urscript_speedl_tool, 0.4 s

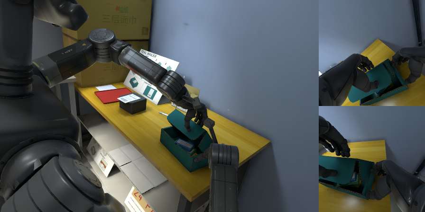R 216 469 592, -37 72 58, 87 4 50, 61, tips 6 9 124, 22 84 125, 5 86 126, -12 87 121, -27 90 109. L 173 386 652, 12 99 9, -82 14 -55, 45, tips 14 -18 124, 21 -77 125, 3 -79 127, -12 -78 121, -27 -80 109. Base. Camera 549, 4 43 90, 100 -10 0

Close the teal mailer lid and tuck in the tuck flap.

speedl(in_tool([-0.001, 0.002, 0.000, 0.00, -0.01, 0.00]), a=5) # right
rq_move(83) # right
set_thumb([0.024, -0.006, 0.001]) # right
set_index([-0.001, 0.003, -0.001]) # right
set_middle([0.000, 0.000, 0.000]) # right
set_ring([0.000, 0.000, 0.000]) # right
set_little([0.000, 0.000, 0.000]) # right
speedl(in_tool([0.000, 0.033, 0.024, 0.30, 0.00, -0.01]), a=5) # left
rq_move(148) # left
set_thumb([0.002, 0.008, 0.001]) # left
set_index([0.000, 0.000, 0.000]) # left
set_middle([-0.001, 0.011, -0.005]) # left
set_ring([0.000, 0.000, 0.000]) # left
set_little([0.000, 0.000, 0.000]) # left
set_base([0.000, 0.000, 0.000])
